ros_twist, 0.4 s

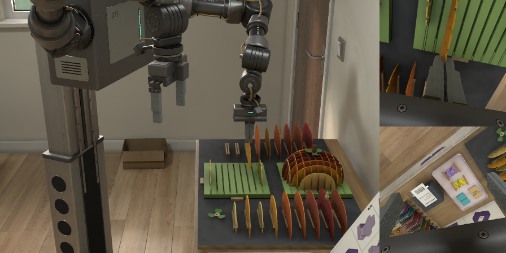R 454 -355 449, 0 0 -100, 0 100 0, 110. L 467 209 141, -1 0 -100, -92 -39 0, 1. Base. Camera 984 -1386 888, -39 84 -39, 91 42 -2

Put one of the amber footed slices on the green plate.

right_twist: {linear: {x: 0.000, y: 0.000, z: 0.000}, angular: {x: 0.00, y: 0.00, z: 0.00}}
right_gripper: {position: 0.110}
left_twist: {linear: {x: 0.090, y: -0.140, z: -0.016}, angular: {x: 0.00, y: 0.00, z: 0.00}}
left_gripper: {position: 0.000}
cmd_vel: {linear: {x: 0.000, y: 0.000}, angular: {z: 0.000}}
